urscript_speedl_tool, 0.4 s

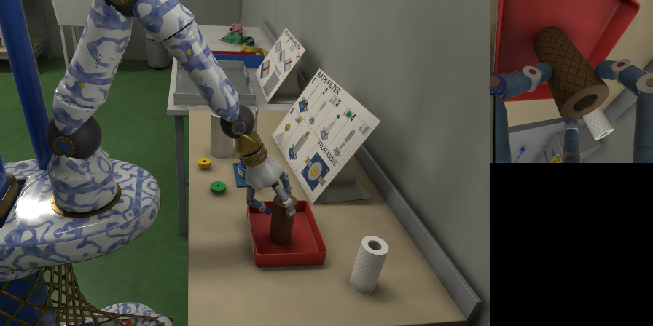R 122 584 732, 46 89 0, 89 -46 0, 58, tips 0 -32 145, 32 20 146, -36 20 147. Base. Camera 691, 3 54 84, 100 -6 0

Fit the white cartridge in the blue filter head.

speedl(in_tool([0.000, 0.000, 0.000, 0.00, 0.00, 0.00]), a=5)
rq_move(114)
set_thumb([0.000, -0.025, 0.002])
set_index([0.016, 0.008, 0.000])
set_middle([-0.005, 0.005, -0.001])
set_base([0.000, 0.000, 0.000])
